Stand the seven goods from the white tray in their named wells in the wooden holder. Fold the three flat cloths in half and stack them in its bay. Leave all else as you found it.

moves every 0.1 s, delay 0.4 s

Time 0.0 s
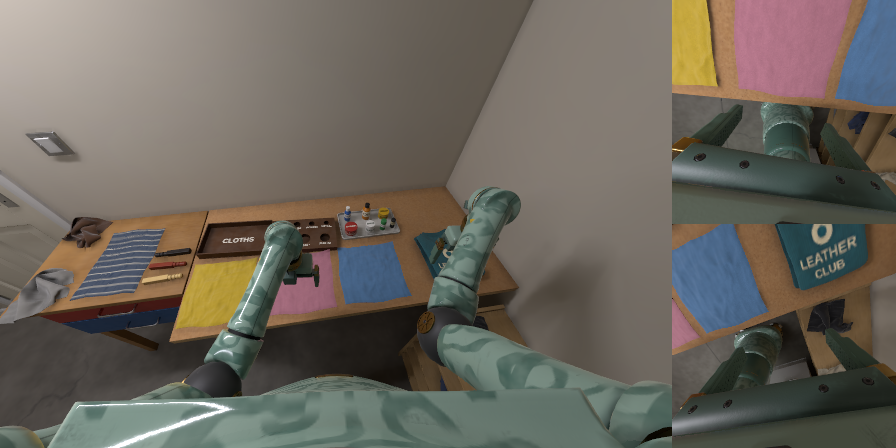C549 R586642336500600500600500502110e549605277 L472658326500600500600500502110e452613258 E499549

hold
R500502500 L500502500
R500509500e500509500 L500509500e500509500
R500518499e500518500 L500518499e500518500
R500524499e500523499 L499524499e499522500
R500523500e500522500 L500523500e498521500
R500522500e500521500 L500522500e499521500
R500519500e499521501 L500519500e501520500
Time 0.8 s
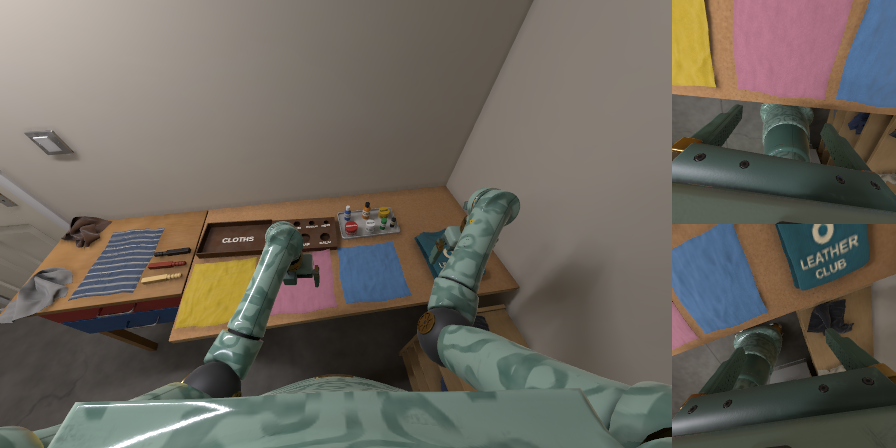C549 R586642336500600500600500502110e549603277 L472659325500600499600500502110e452612258 E499549

R500517500e499520501 L500517500e502521500
R500512500e498518503 L500511500e504519500
Re499510502
hold
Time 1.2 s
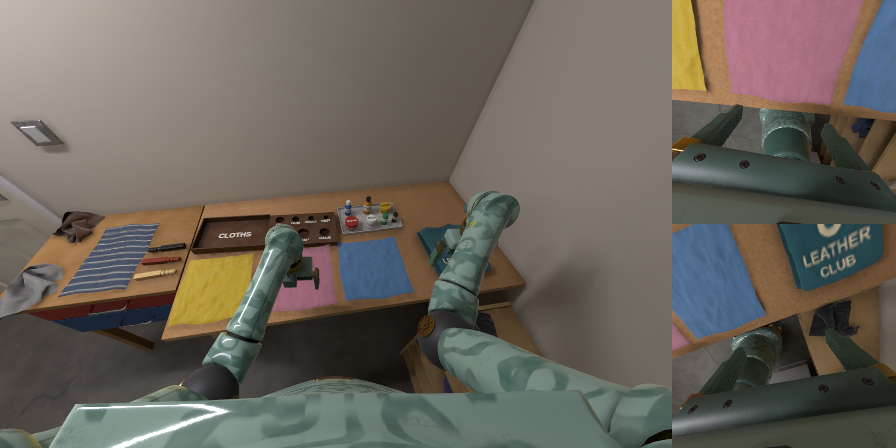C549 R586644335500600499600500502110e549605276 L472660324500600500600500502110e451614256 E499549

hold
hold
hold
hold
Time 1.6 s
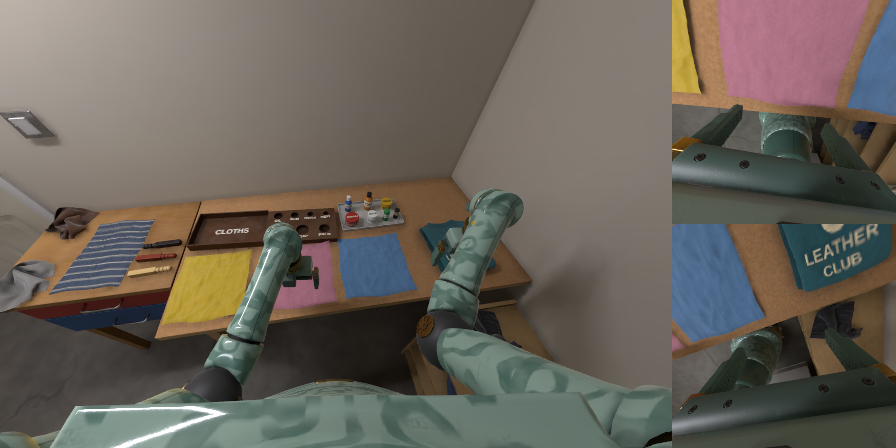C549 R586641334500600500600500502110e548605275 L472657324500600500600500502110e453614255 E499549

hold
hold
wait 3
Le490500503
Le482500506
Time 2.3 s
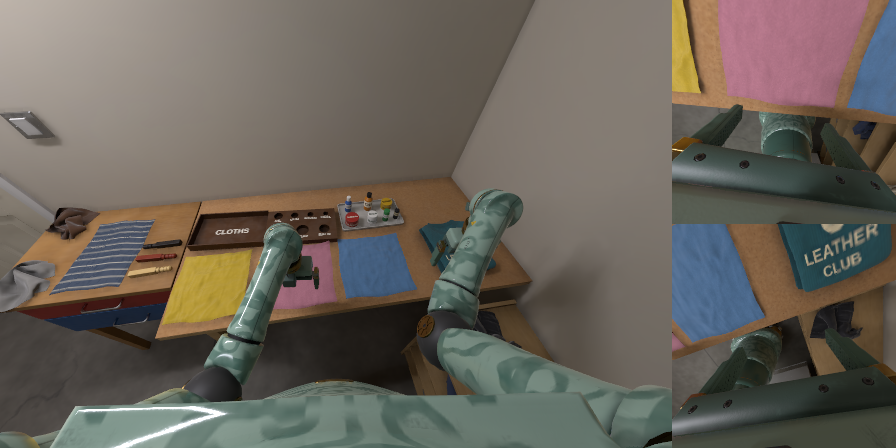C549 R586642334500600500600500502110e548605276 L472658324500600500600500502110e453614256 E499549

hold
Le493500502
R500499499
hold
hold
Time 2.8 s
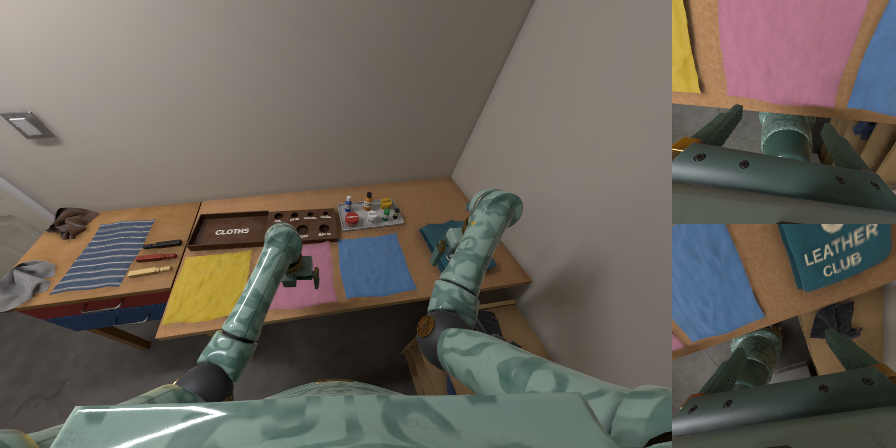C549 R586642334500600500600500502110e548605276 L472658324499600500600501502110e449614257 E499549

hold
R500500500e507503497
Re515507494
Re517507493
hold
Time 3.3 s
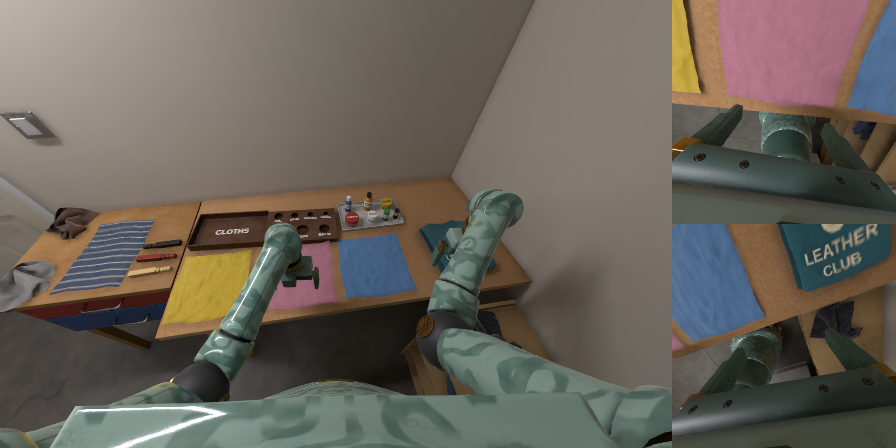C549 R586641334500600500600500502110e548605276 L472658324500600499600500502110e447614258 E499549

hold
hold
hold
hold
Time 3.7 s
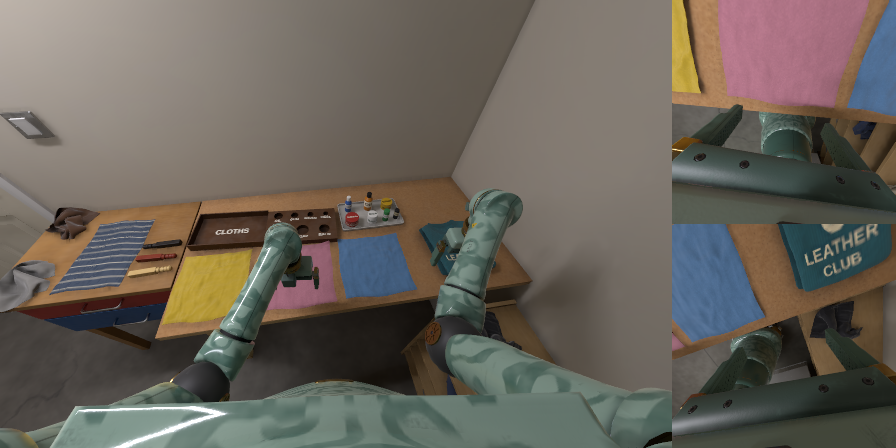C549 R586642334500600499600500502110e553607274 L472658324500600499600500502110e447614258 E499549

B501500502
B503501508
B507502518
B512502529
B516503539
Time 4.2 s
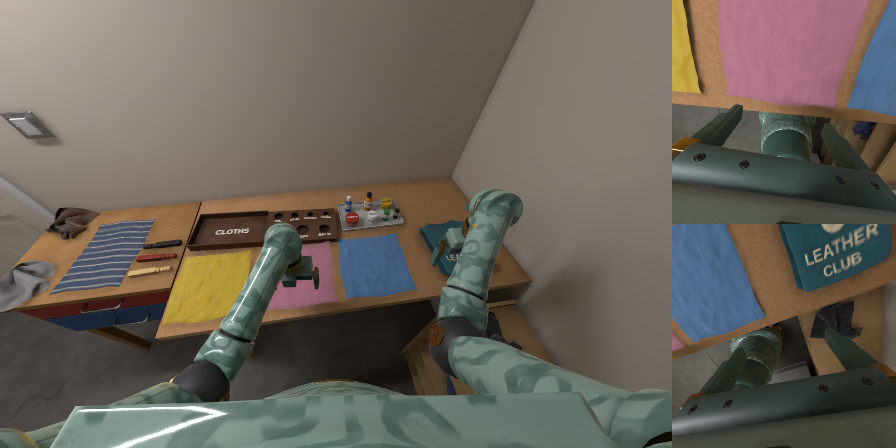C549 R586642334500600499600501502110e554607273 L472658324500600499600500502110e447614258 E499549

B520505548
B523506556
B525506562
B527507566
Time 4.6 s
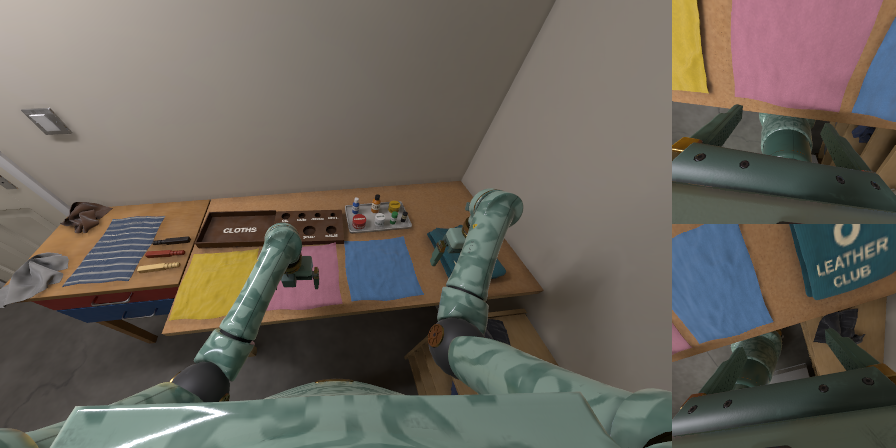C549 R586642334499600500600501502110e553607276 L472658324500600500600500502110e446614258 E499549

B528507569
B529507570
B528507570
B527507567
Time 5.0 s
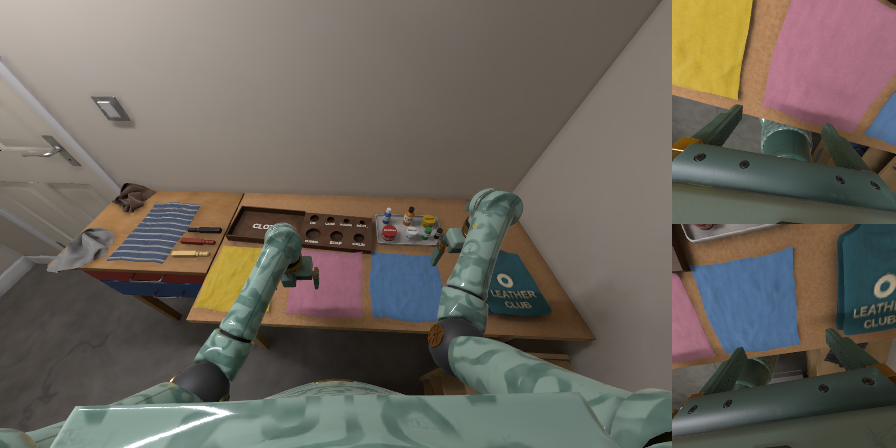C549 R586642334499600499600501502110e554607273 L472658324500600499600500502110e447614258 E499549

B526507563
B524506557
B520505550
B517504542
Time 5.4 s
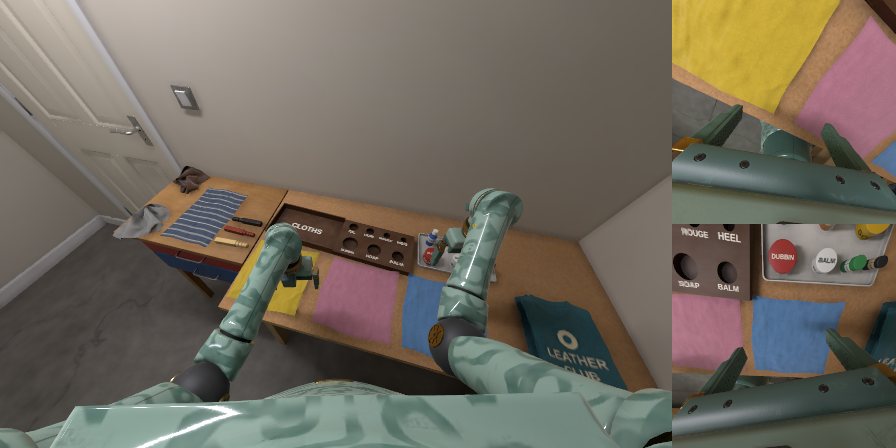C549 R586642334500600499600501502110e554607273 L472658323500600499600500502110e447614257 E499549

B513503533
R500499499 B509502522
B504501511
hold
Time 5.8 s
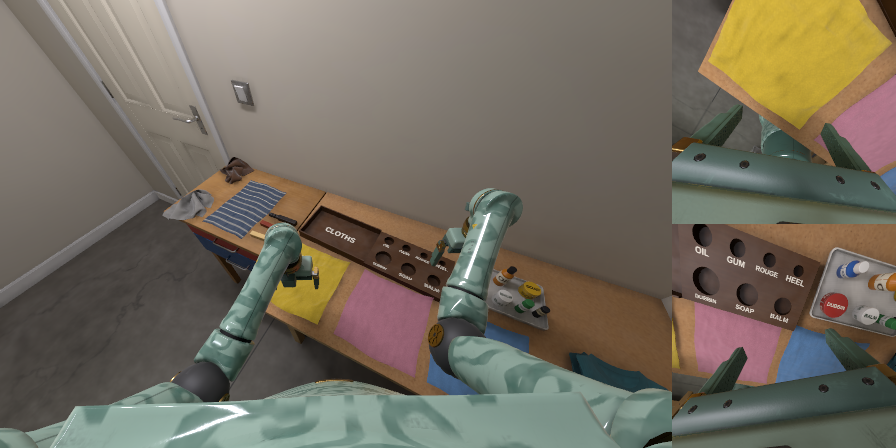C549 R586642334500600499600500502110e553607274 L472658323500600499600500502110e446614257 E499549

hold
hold
hold
hold
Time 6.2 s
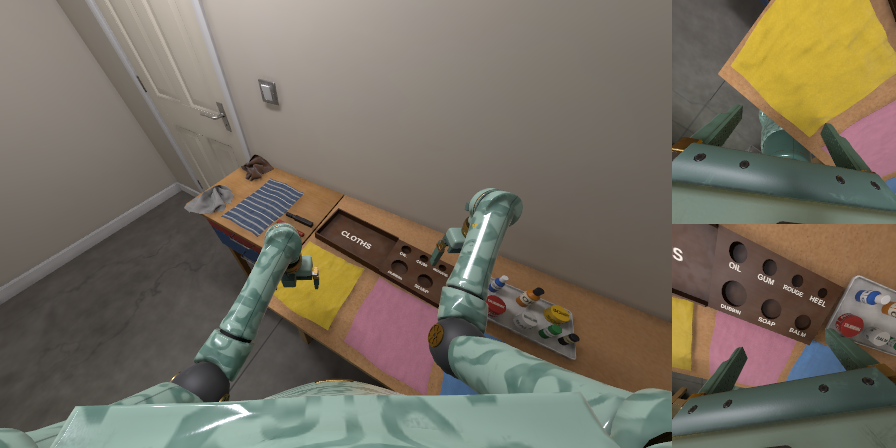C549 R586642334500600499600500502110e554607273 L472658323500600499600500502110e447614257 E499549

E490499
E466495
E433490
E403486
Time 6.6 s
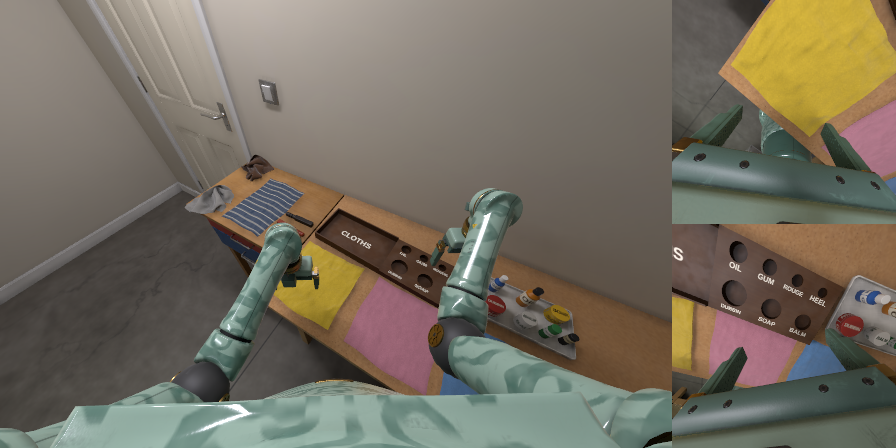C549 R586642334500600499600500502110e554607273 L472658324500600499600500502110e447614258 E499549

E385483
E384483
E401486
E434490
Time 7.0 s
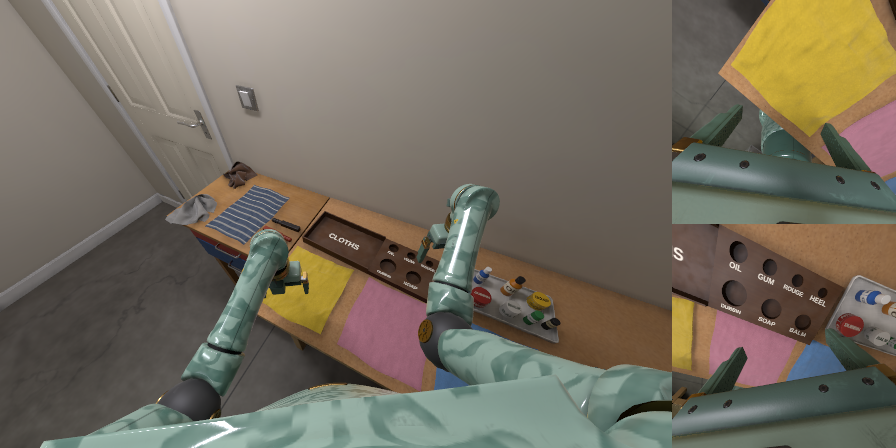C548 R567642347500600499598501519110e546608281 L457658317500600499598500520110e443614247 E489548

hold
hold
hold
hold
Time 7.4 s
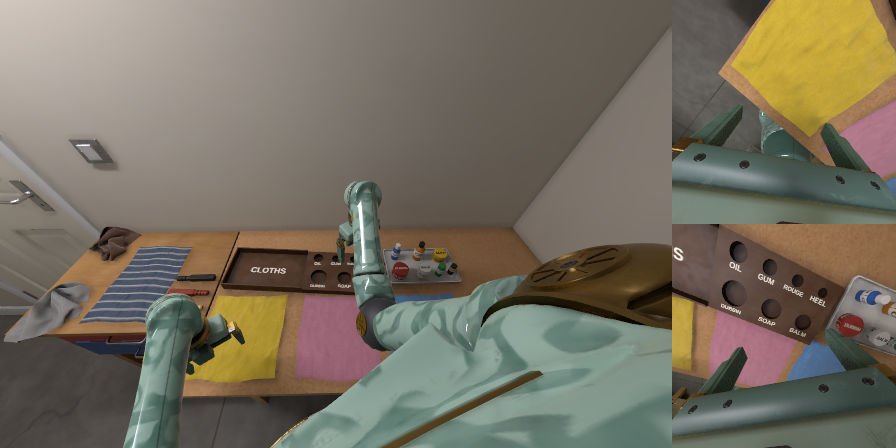C544 R507643363500600499578501562110e518609295 L423660286500600499578500562110e442616218 E461544

hold
hold
R505500501500501500460
R510501503500502500460
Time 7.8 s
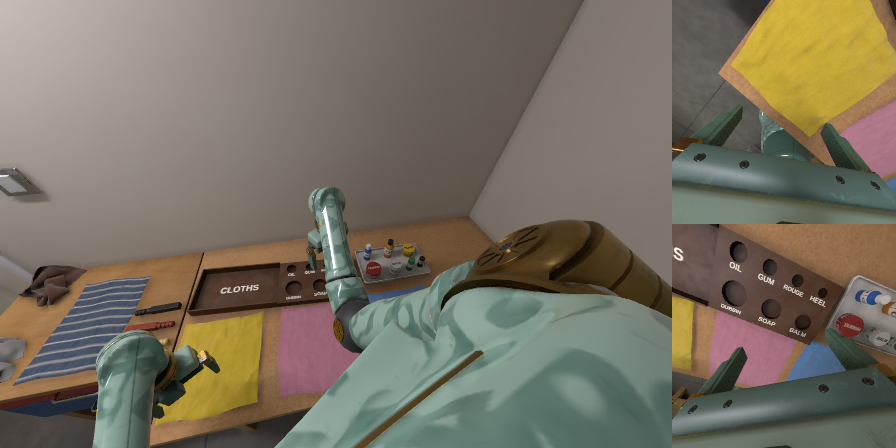C543 R496644363500600499573500568110e513609296 L419660280500600500573500568110e443616213 E457543

R518503506500504500468
R525504509500506500500
R533505512500507500500
R538505513500508500500
R539505514500509500500e519503510
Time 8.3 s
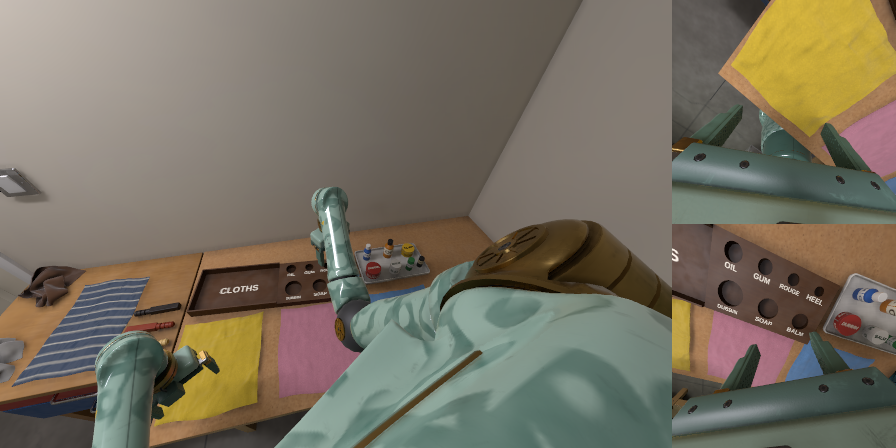C543 R501644364500600499576500565068e515610297 L419660280500600500573500568110e444616213 E457543

R540506514501509500500
R541506514501508500500
R541506514500508499500
R539506514500509499500
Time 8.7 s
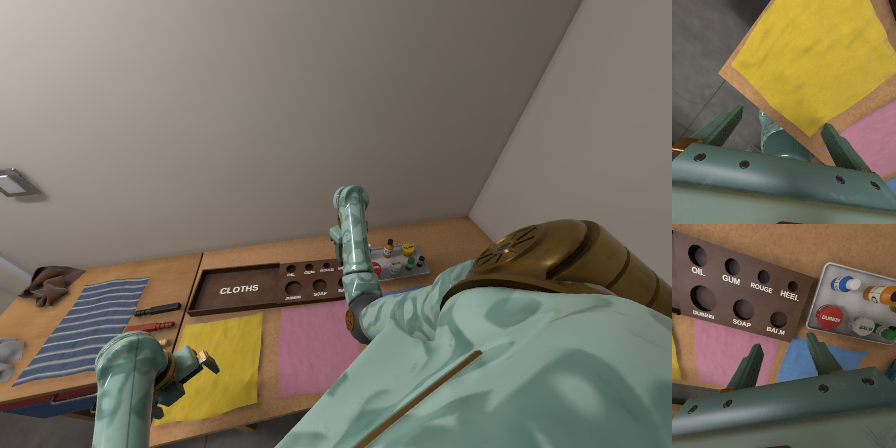C543 R514646369500600499582501557060e519611300 L419660280500600500573500568110e443616213 E457543

R538505513500509500500
R535504512500508500500e516497512
R531504511501507500500e515497511
R525503509501505500500
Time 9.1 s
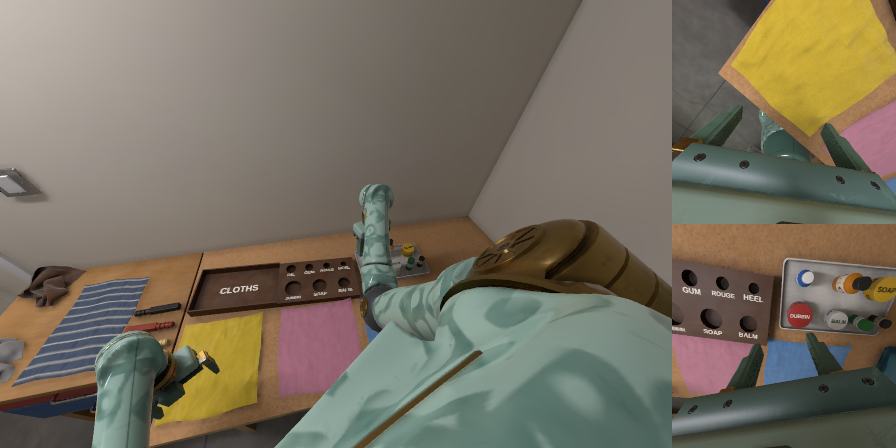C543 R532649376500600499589500546060e526611305 L419660280500600500573500568110e443616213 E457543

R520502507500504499500
R513502504500503499500
R509501503
R504500501500501500500
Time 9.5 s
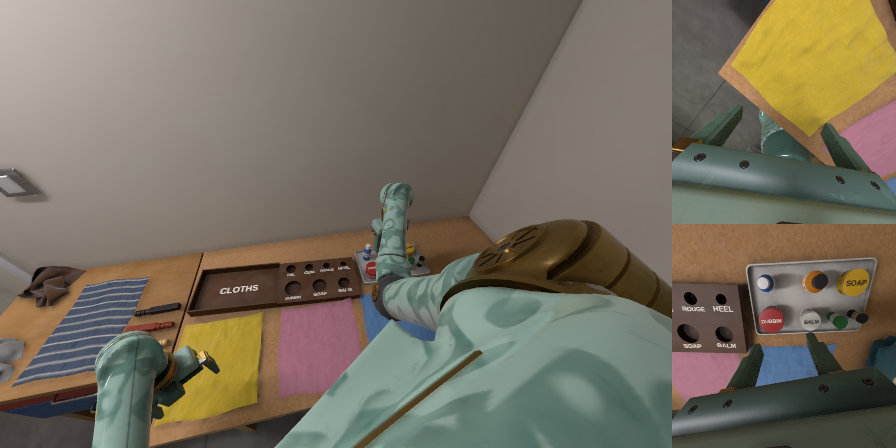C543 R547652381500600500594501535060e533610311 L418660280500600500573500568110e443616213 E457543

hold
hold
hold
hold
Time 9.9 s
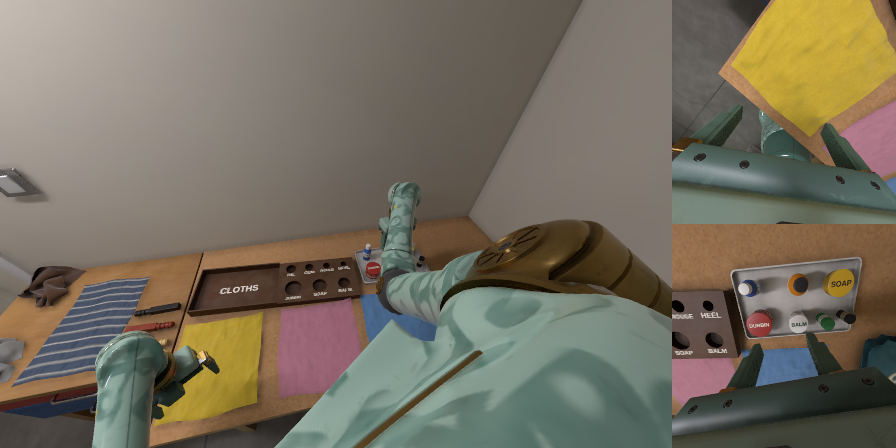C543 R552652383500600500595500532060e535608313 L419660280500600499573500568110e443616213 E457543

R500499499e502504499 L500499500e502503501
Re503509500 Le504508503
Re504513501 Le506512505
Re504514502 Le507513506
Re504512502 Le506511505
R500500500 L500500499
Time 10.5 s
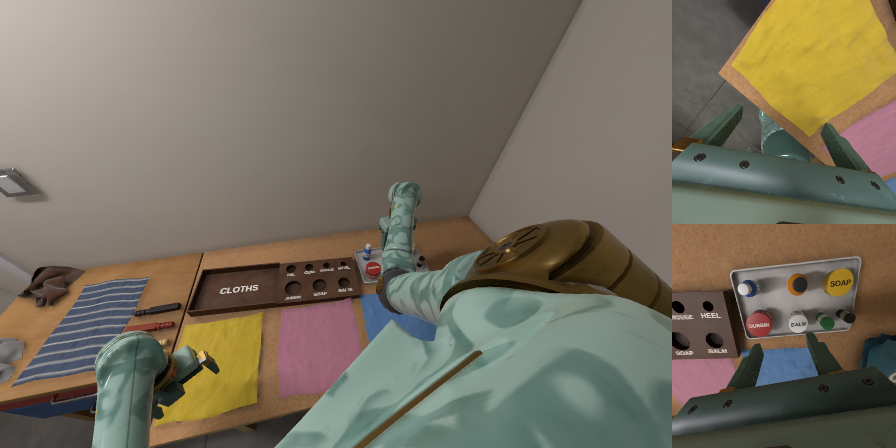C543 R552651383500600500595500531060e536609313 L419659280500600500573500568110e444616214 E457543

hold
hold
R500500500
hold
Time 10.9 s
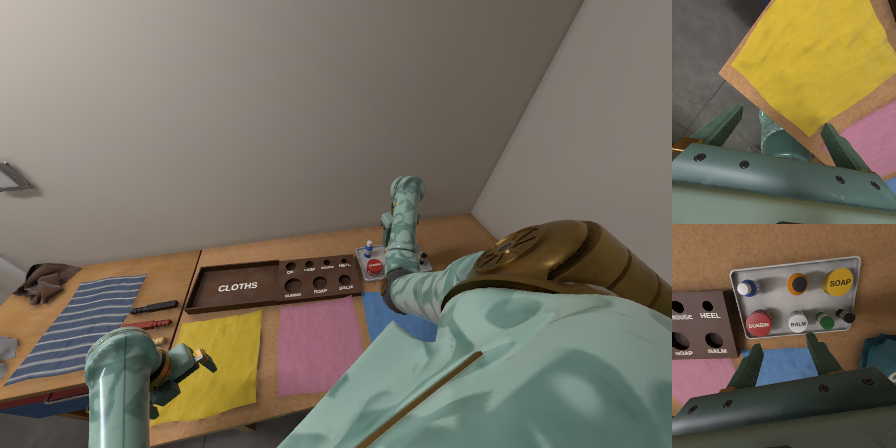C543 R553646382500600500595500532060e538608313 L419654279500600500573500568110e447616215 E457543

hold
Le494502498
L500499500e479501493
L500499501e466497488
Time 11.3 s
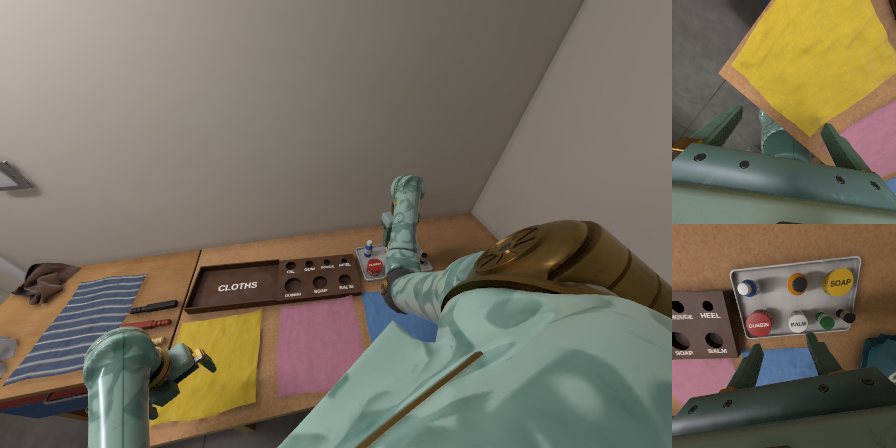C543 R553646382500600500595500532060e538608314 L419654279500600500573500568110e447616215 E457543

Le460493487
Le458490488
Le458486490
Le459482493
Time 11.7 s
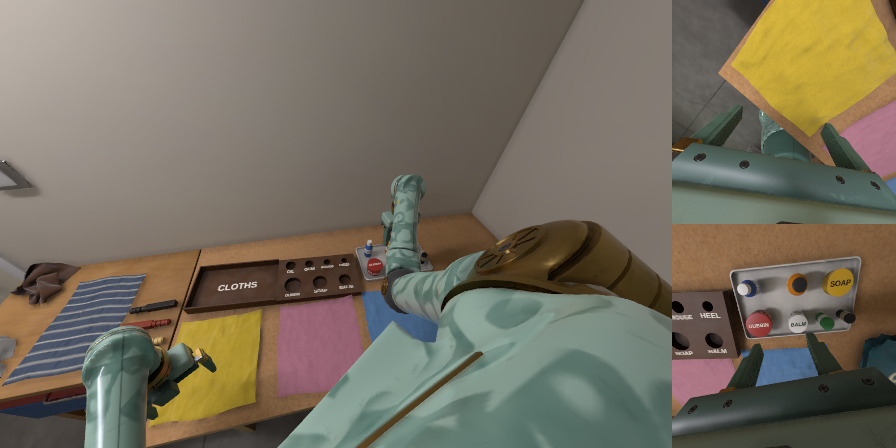C543 R553646382500600499595500532060e538608314 L419653279500600499573500568110e443616213 E457543

Le460479496
L500499500e462477498
Le465474501
Le468472503
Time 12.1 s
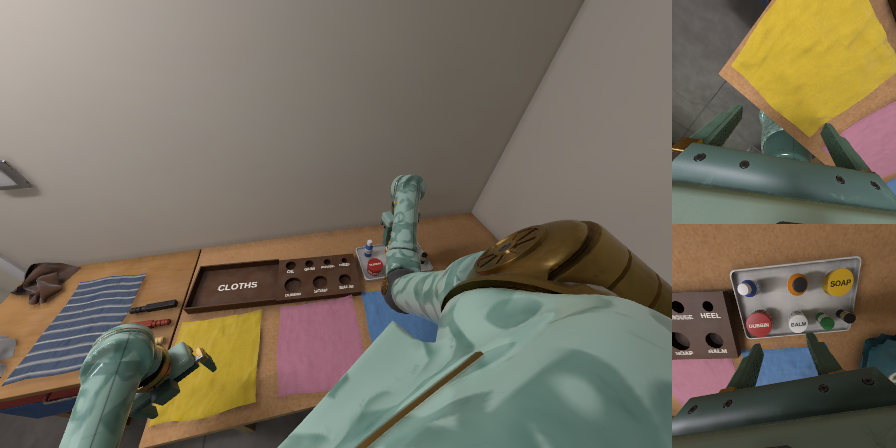C543 R553646382500600500595500532060e538608314 L419653279500600499573501568110e425611209 E457543

R501498501 L500497500e475477503
R501495502 L498493499e486487501
R502489506501500500500 L497486499e491491500
R504483510 L495477499
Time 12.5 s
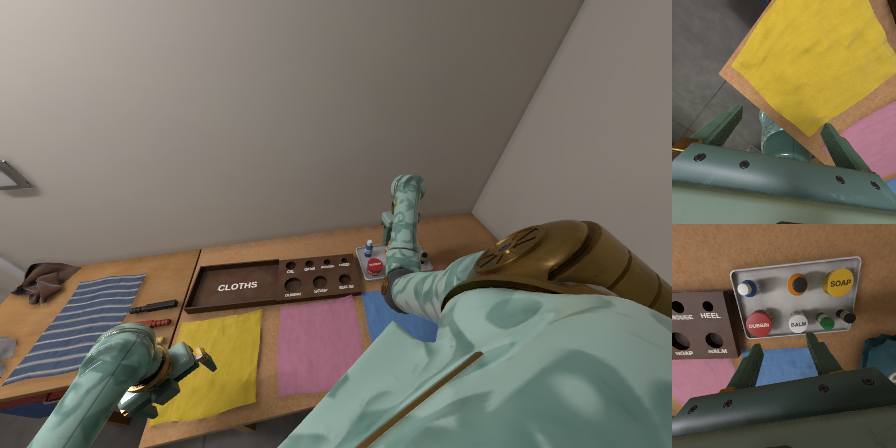C543 R553646382500600500595500532060e538608314 L419653279500600499573501568110e409601208 E457543

R505477514 L493469500
R506473517 L491462500
R506472518e515484520 L491461499
R505474516 L492465498
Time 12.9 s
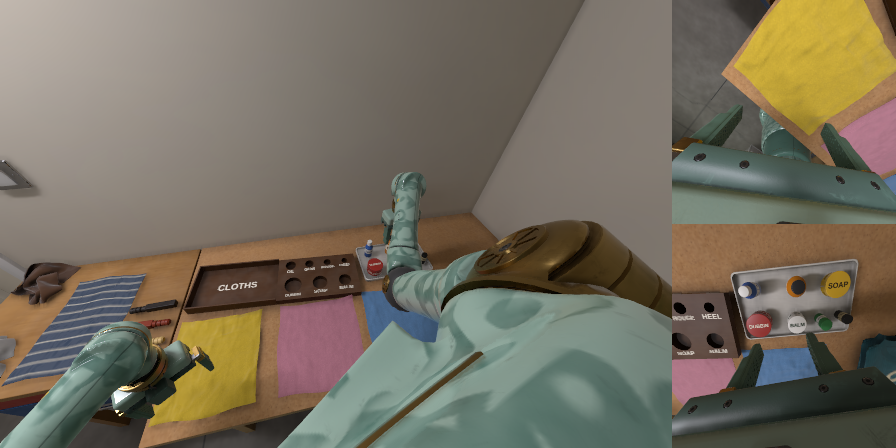C543 R553643383500600500595500532060e539607315 L418650279500600499573500568110e401594209 E457543

R505477513 L493470499500500500500
R504482510 L494476499
R503487508 L496482500
R502491505 L497488500
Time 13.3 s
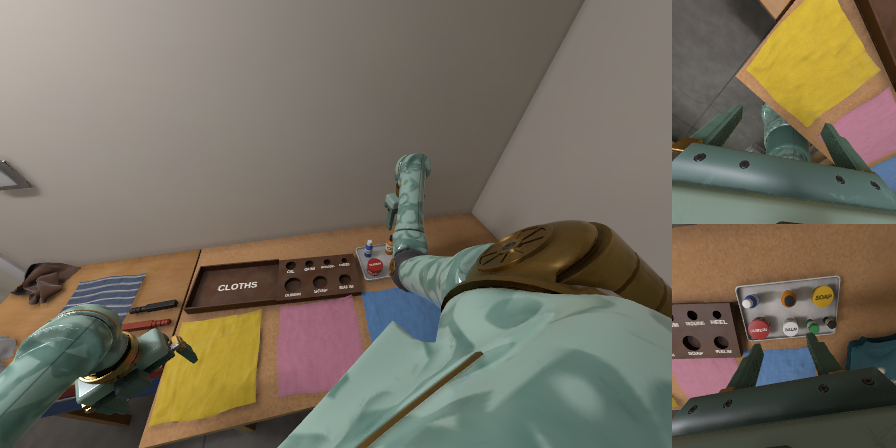C543 R556633391500600500595500532060e544602323 L415635278500600499573500568110e395586210 E457543

R501495503 L498493499
hold
hold
hold
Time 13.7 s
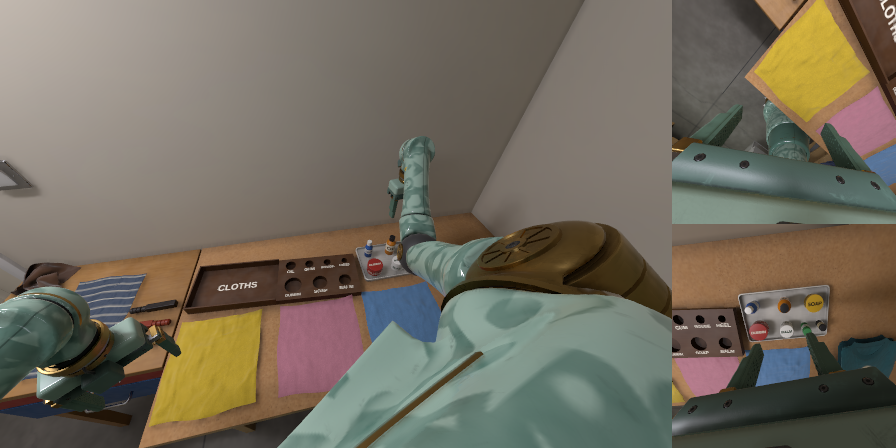C543 R558625396500600500595500532060e548596329 L412624278500600500573500568110e391579211 E457543

R500501499 L501502500
R500507499e484506502 L501507500e494496501
R500514500e473512504 L500514500e488494502
R499521500e472516505 L499521500e488499502
R499525500e476517503 L500525500e491505502
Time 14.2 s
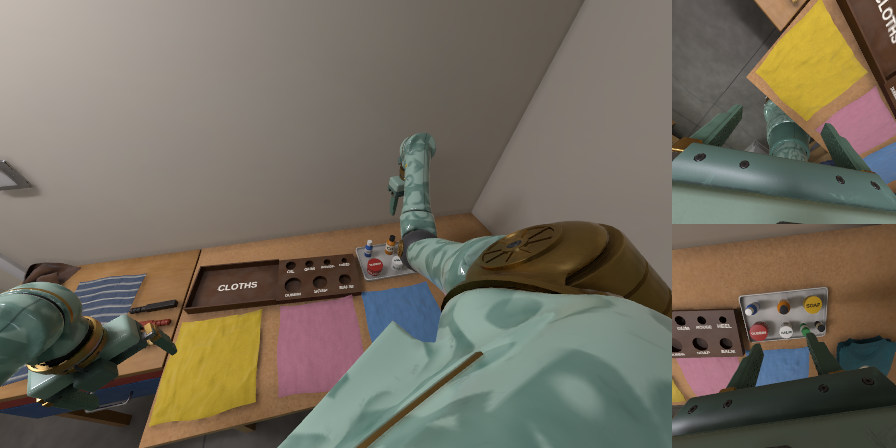C543 R558623397500600500595500532060e548595330 L412622278500600499573500568110e390577211 E457543

R500525499e482518503 L500524500500501500500e493508502
R501521499e486518503 L500521500e494510503
R500519500e488517504 L500519499e494511502
R499520500e489517504 L500520499e494512502
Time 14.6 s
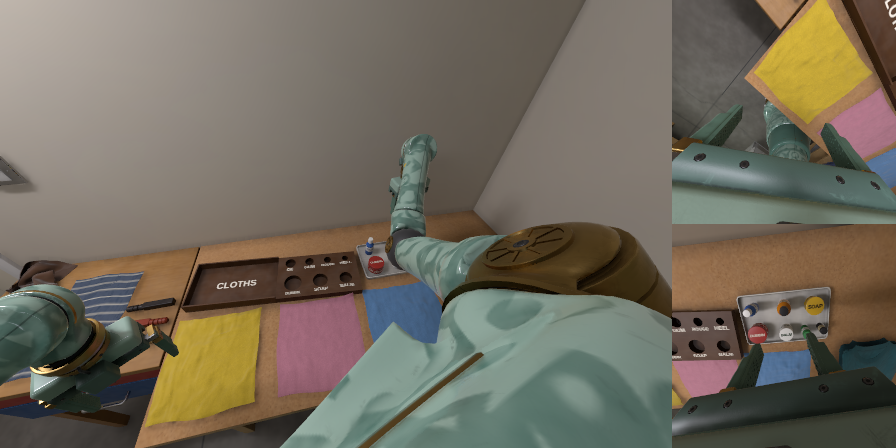C543 R559624396500600500595500532060e540594330 L413623278500600499573500568110e387571211 E457543

R500519500e489517504 L500519500e495512503
R501519500e489517504 L501519500e494512503
R500519499e489517504 L501518500e494511503
R500519499e488516505 L500518499e494510503
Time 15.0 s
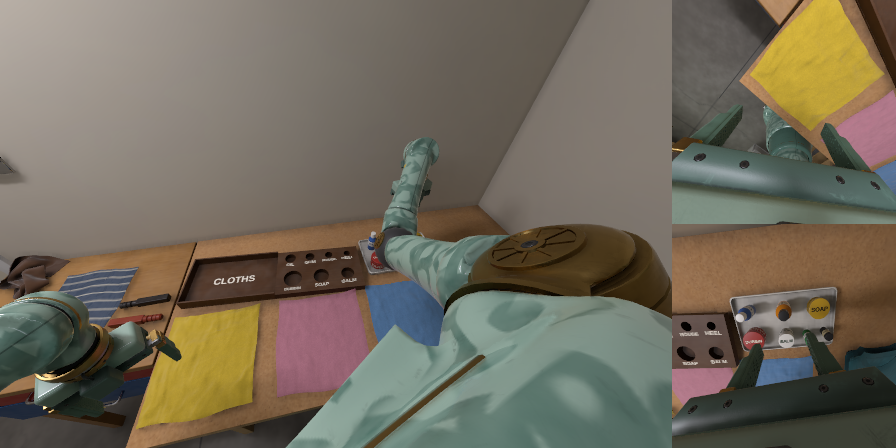C543 R560625394500600500595500532060e534593330 L414624276500600499573500568110e386567210 E457543

R500515500e487514506 L500516499e493508503
R500510500e486509508 L500510499e494504504
Re489502505 Le496498503
hold
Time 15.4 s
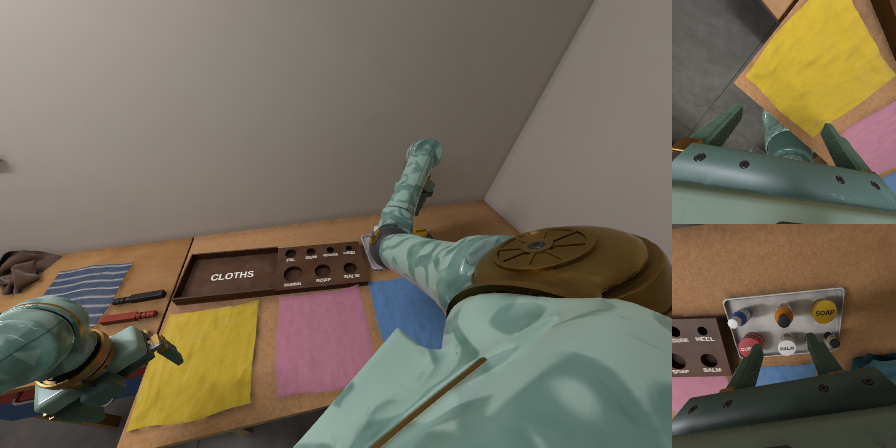C543 R561625392500600501595500532060e531592330 L416624274500600499573500568110e385563210 E457543

R501499498
hold
hold
R500504502
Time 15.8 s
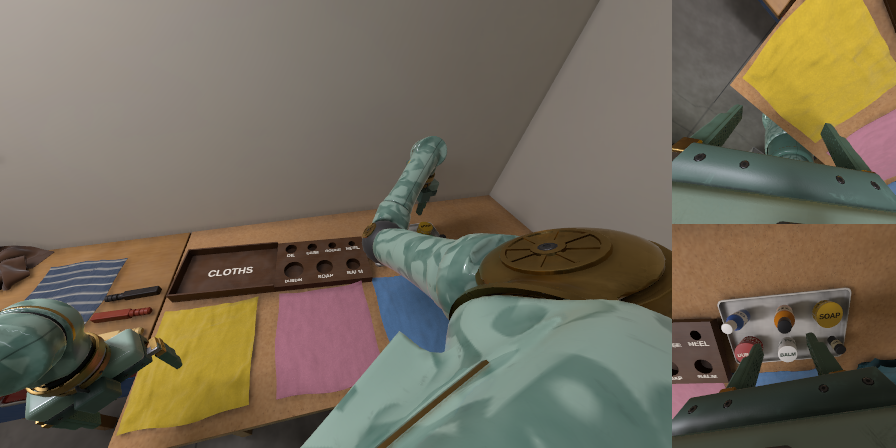C543 R563623391500600501595500532060e527589331 L417622272500600499573500568110e384557209 E457543

R500508503e501499501
R500514505e500498501
R499519508e505501501
R500522509500500500500e510505500
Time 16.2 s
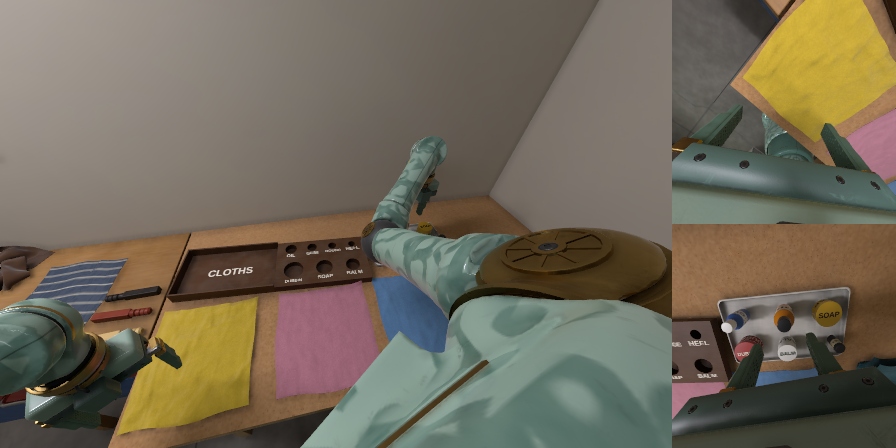C543 R563623391500600501595500532060e527589331 L417622272500600499573500568110e384557209 E457543

R500523507
R499521504500500500500
R500518502
R501514501
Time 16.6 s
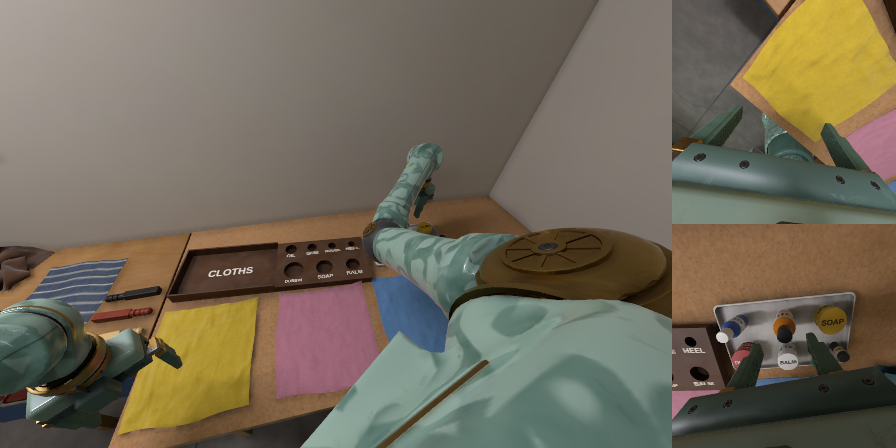C543 R563629393500600500595500532060e528589331 L417622273501600499573500568110e384558210 E457543

R500511500
R500508500
R500505500
hold
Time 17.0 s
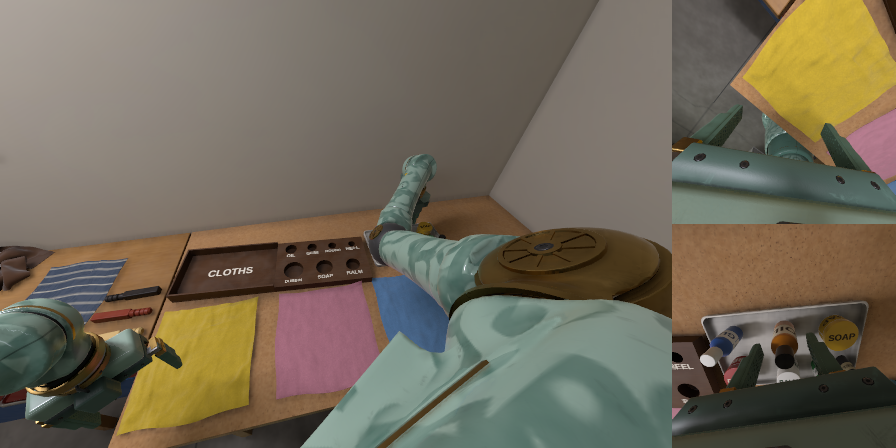C543 R562639395500600499595500531060e532591331 L417622273500600499573500568110e384557210 E457543

hold
hold
R500500499
R500500499500500500496
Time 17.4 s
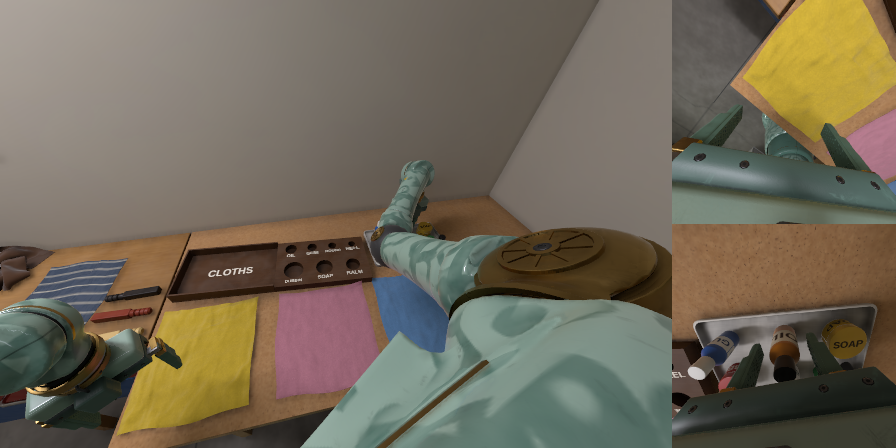C543 R562643396500600500595500531060e532592330 L417622273500600499573500568110e384557210 E457543

hold
R500499500500500500496
R500499500500500500496
R501499500500500500496
R501500499500500500496
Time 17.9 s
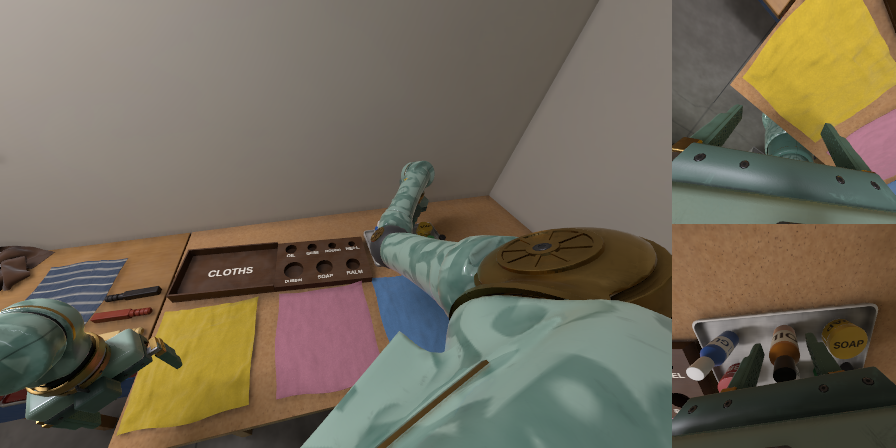C543 R562643396500600500595500531056e532592330 L417622273500600499573500568110e384557210 E457543

R500500499500500500496
R500500500500500500496
R500499500500500500496
R500499500500500500496
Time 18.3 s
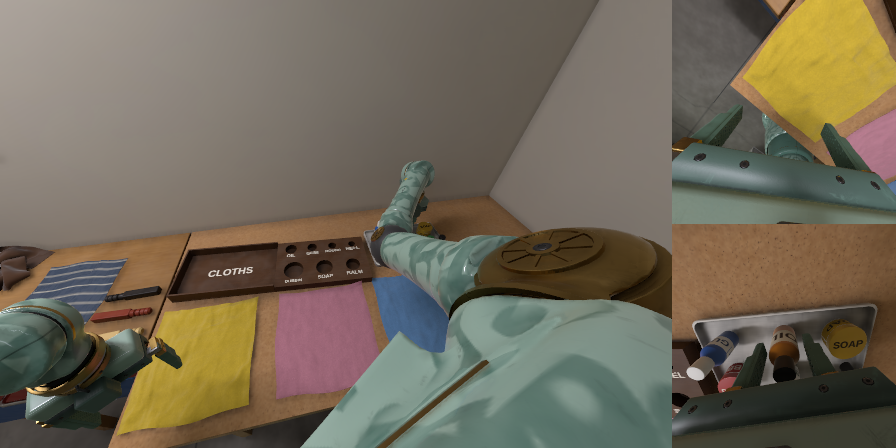C543 R563643396500600500595500531048e532592330 L417622273500600499573500568110e384557210 E457543

R500500499500500500496
R500500499500500500496
R500500500500500500496
R500499500500500500496
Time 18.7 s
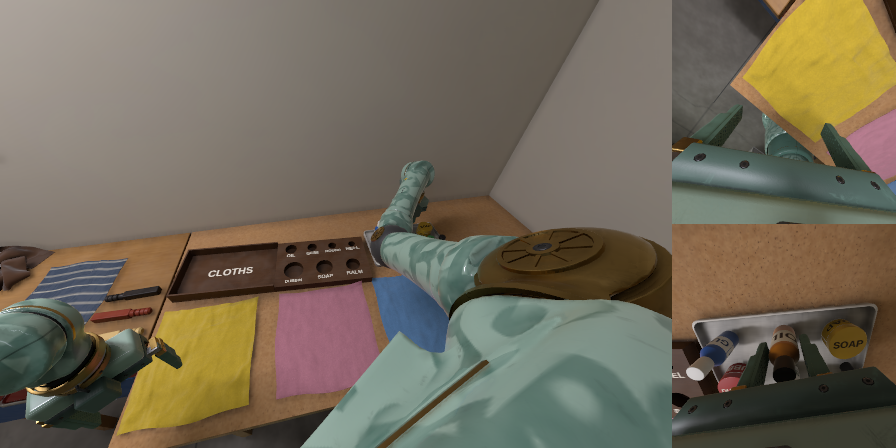C543 R563643396500600500595500531040e532592330 L417622273500600499573500568110e384557210 E457543

hold
hold
R501499500500500500496
hold
hold
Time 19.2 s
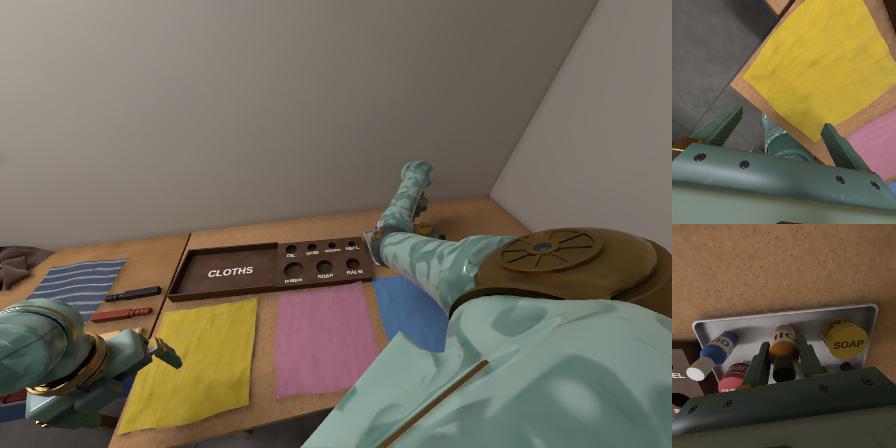C543 R562643396500600500595500531035e532592330 L417622273500600499573500568110e384557210 E457543

R500500499
hold
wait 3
R500499499
hold
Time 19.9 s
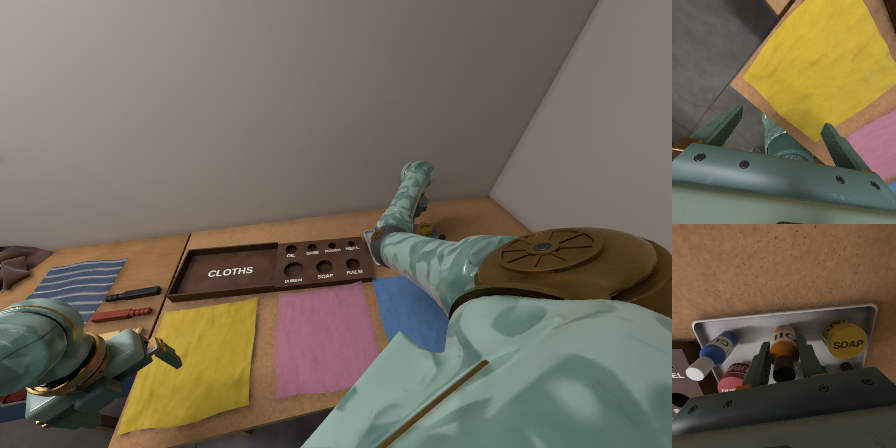C543 R563643395500600500595500532035e532592330 L417622273500600499573500568110e384557210 E457543

hold
R501494500
R501487500
R500478500
R500470499
R500462499
R497459499500500501500
R490463497
